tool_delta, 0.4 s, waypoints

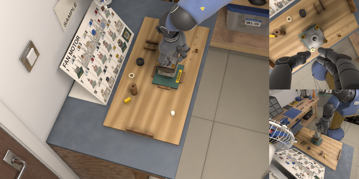R 49 1127 775, 5 99 11, 82 -11 56, 19, tips 0 -21 177, 15 20 178, -15 20 178. Base. Camera 1330, -9 87 49, 100 10 0

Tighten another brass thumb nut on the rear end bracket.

R495500509498500444499t500501500i500500500m500500500 B500500500
